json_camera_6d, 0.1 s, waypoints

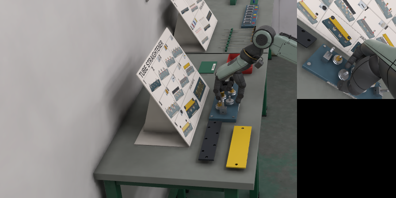R 295 -1 1808, 11 88 46, -96 -2 27, 25, tips 20 26 149, 19 87 150, 8 53 84, -13 48 76. Base. Camera 1749, -11 -88 -46
{"arm": {"position": [0.295, -0.001, 1.808], "rotation": [-0.248, 0.470, -0.847, -0.962, -0.021, 0.271], "gripper": 0.025, "thumb": [0.020, 0.026, 0.149], "index": [0.019, 0.087, 0.150], "middle": [0.008, 0.053, 0.084], "ring": [-0.013, 0.048, 0.076]}, "base": [0.000, 0.000, 0.000]}

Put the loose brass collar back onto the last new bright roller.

{"arm": {"position": [0.290, -0.037, 1.791], "rotation": [-0.251, 0.467, -0.848, -0.962, -0.021, 0.273], "gripper": 0.022, "thumb": [0.020, 0.029, 0.149], "index": [0.020, 0.083, 0.150], "middle": [0.007, 0.053, 0.089], "ring": [-0.013, 0.048, 0.079]}, "base": [0.000, 0.000, 0.000]}
